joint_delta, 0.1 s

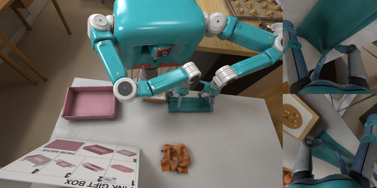R joints 83 2 -70 94 76 -96 28, 295 102 808, -1 0 -100, 21 98 0, 37, tips 0 -25 123, 96 0 108, 0 25 123, -96 0 109. L joints 61 76 -69 139 -103 81 -14, 310 278 786, 0 1 -100, -2 -100 -1, 36, tips 0 25 123, 96 0 109, 0 -25 123, -96 0 108. Torso joints 340. Base. Camera 620 -178 1488, -46 10 -88, 13 99 5

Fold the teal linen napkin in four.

R492500491499492507496501t500500500i501500500m500500500r499500500 L499500500501499500500499t500500500i499500500m500500499r500500500 B500500500
